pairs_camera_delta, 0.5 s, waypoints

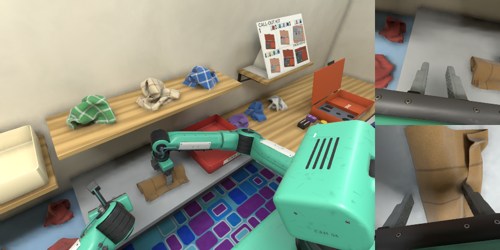R -106 225 927, 0 79 62, 55 51 -66, 86. L -259 258 679, -42 13 90, 82 -36 44, 30. Base. Camera 1605, -1 -79 -61

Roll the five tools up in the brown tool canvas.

R: position x=+0 y=+4 z=+3 | base forward=+0 left=+0 turn_left=+0.0
